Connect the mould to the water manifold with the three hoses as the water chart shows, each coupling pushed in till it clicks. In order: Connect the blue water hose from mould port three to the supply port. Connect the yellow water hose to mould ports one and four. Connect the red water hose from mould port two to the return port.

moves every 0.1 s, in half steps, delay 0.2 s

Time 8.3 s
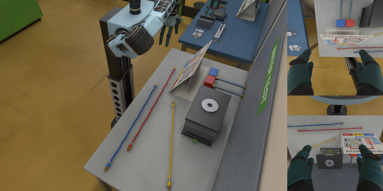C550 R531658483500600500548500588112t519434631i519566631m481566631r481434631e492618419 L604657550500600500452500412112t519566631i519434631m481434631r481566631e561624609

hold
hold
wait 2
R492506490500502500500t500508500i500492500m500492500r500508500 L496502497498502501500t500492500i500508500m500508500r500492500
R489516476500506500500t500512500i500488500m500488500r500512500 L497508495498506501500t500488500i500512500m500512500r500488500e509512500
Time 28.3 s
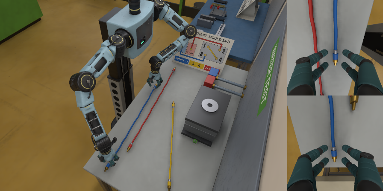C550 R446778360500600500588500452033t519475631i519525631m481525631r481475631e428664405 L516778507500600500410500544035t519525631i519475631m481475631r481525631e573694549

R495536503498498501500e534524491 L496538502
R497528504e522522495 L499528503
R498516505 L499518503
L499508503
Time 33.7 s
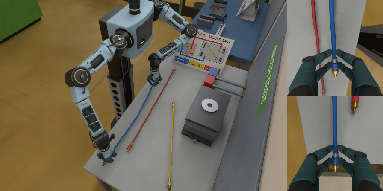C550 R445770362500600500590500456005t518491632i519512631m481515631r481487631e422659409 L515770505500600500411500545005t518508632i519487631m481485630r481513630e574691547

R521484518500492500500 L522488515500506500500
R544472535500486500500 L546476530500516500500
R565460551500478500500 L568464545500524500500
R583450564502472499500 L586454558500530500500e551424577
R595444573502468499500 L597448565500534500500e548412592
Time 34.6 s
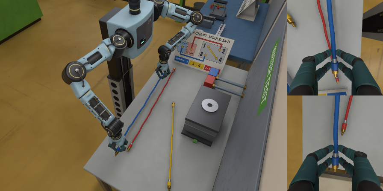C550 R464759376500600500597500477005t519491632i519512631m481515631r481487631e418655412 L535760517500600500424500565005t518508632i519487631m481485630r481513630e585672570

R603466587502464499500 L594464555501540502500e481460622
R605472591502462499500 L591472553500540500500e470478617
R604478594502462499500 L587478550500540500500e466486596
R602484595502460499500 L582484546500540500500e466492583
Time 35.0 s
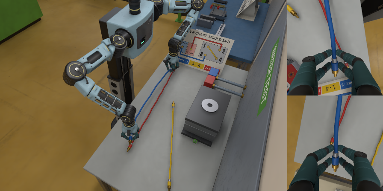C550 R481752390499600500600501497005t519491632i519512631m481515631r481487631e421656409 L551753526499600500440500580005t519508632i519487631m481485630r481513630e583663590

R602490595502460499500 L580488543502542499500e467496573
R603496596502460499500 L578492539502542499500
R601498597500462500500 L576496538502542499500
R601500597500462500500 L574498535500542500500
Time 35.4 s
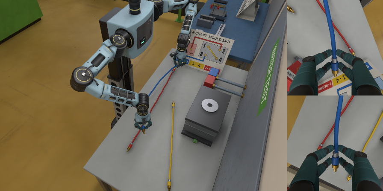C550 R498750405499600501598501520005t519491632i519512631m481515631r481487631e432661403 L565750534499600500460500592005t519508632i519487631m481485630r481513630e577662603

R600502598502462499500 L574500535500542500500
R600504598502460499500 L571500534499542498500
R600504598502460499500 L571500534499542498500
R600504598502460499500 L568500533500542500500
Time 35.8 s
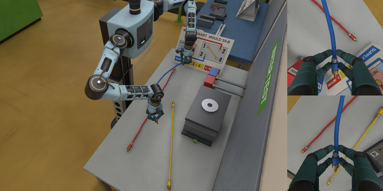C550 R513750418499600501593501538005t519491632i519512631m481515631r481487631e445667399 L576750539498600500480499598005t519508632i519487631m481485630r481513630e574661607

R600506598502460499500 L569502530500542500500
R598508599502460499500 L566504530500542500500
R598510599501460497500 L565506526500542500500
R596514600501460497500 L560510522499542498500
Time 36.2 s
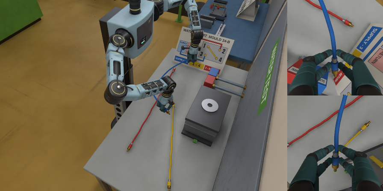C550 R532752436498600501580501560005t519491632i519512631m481515631r481487631e472676400 L589750545498600500507500600005t519508632i519487631m481485630r481513630e572661611

R593520599501460497500 L552518512499542498500
R589532600502460499500e616526566 L541528500499542498500e522500470
R575552596502462499500 L520550478502540499500
R562572587501464497500 L497570456502536499500
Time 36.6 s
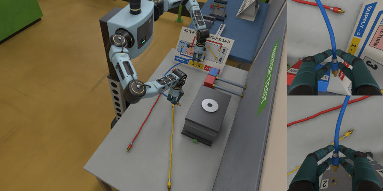C550 R548754453498600501564501577005t519491632i519512631m481515631r481487631e492682409 L599753548498600500530500595005t519508632i519487631m481485630r481513630e574661609

R549586564501470497500 L488582445500530500500
R539586542501478497500 L489582447499522498500
R530570518 L499566462499514498500
R520552503501494497500 L505548477
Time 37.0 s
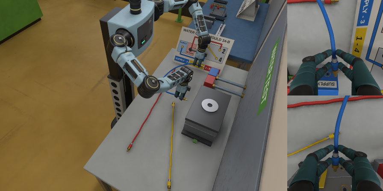C550 R558764465497600501550501587005t519491632i519512631m481515631r481487631e503687418 L600763543498600501547500588005t519508631i519487631m481485630r481513630e578663600

R510530497 L507526487
hold
L499502498
hold
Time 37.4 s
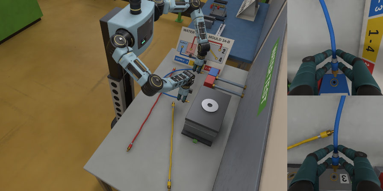C550 R563775468498600501545500590005t519491632i519512631m481515631r481487631e506691425 L601773538498600501552500585005t519508631i519487631m481485630r481513630e581669592

hold
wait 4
R495500496 L496496497
hold
hold
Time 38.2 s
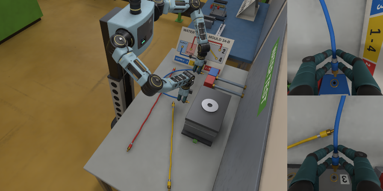C550 R563775467498600501545500589005t519491632i519512631m481515631r481487631e506691425 L601773537498600501552500585005t519508631i519487631m481485630r481513630e581669592

R496498497 L495498498
hold
hold
L497498499
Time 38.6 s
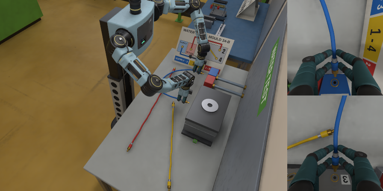C550 R563775467498600501545500589005t519491632i519512631m481515631r481487631e506691425 L601773537499600501552500585005t519508631i519487631m481485630r481513630e581669592

hold
R501498497 L501498497
R506500494 L506498494
R516500491 L512498489
R525500487 L520496482
R528498485500502500500 L523496480500498500500
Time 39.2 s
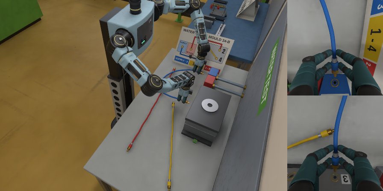C550 R563775466498600501545500589005t519491632i519512631m481515631r481487631e506691425 L602773537498600501552500585005t519508631i519487631m481485630r481513630e582669591

R525498484 L522496481
R520500487 L517500486
R515502490 L513502491
R510504492 L510504492
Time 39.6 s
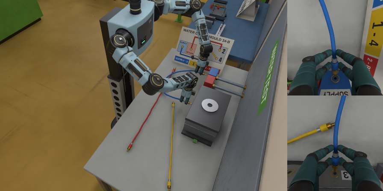C550 R568775464498600501545500589005t519491632i519512631m481515631r481487631e508691427 L605773534498600501552500585005t519508631i519487631m481485630r481513630e582669589

R508506493 L508504493
R509504495 L508504493
R512502493 L510502492
R510500492 L510500492e503500485
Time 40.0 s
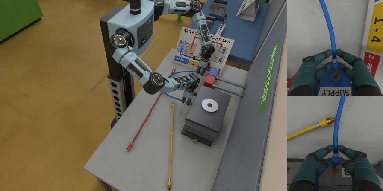C550 R570776463498600501545500589005t519491632i519512631m481515631r481487631e509692429 L608773533498600501552500586005t519508631i519487631m481485630r481513630e583671586

R506500494 Le504498486
hold
hold
hold
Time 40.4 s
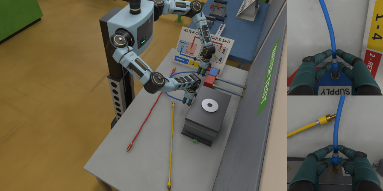C550 R572776462498600501545500589005t519491632i519512631m481515631r481487631e510692430 L609774532498600501552500586005t519508631i519487631m481485630r481513630e583671584

hold
R508498493 L506498494
R515498490 L513498491
R520498487 L518498488
R522498486 L524498485
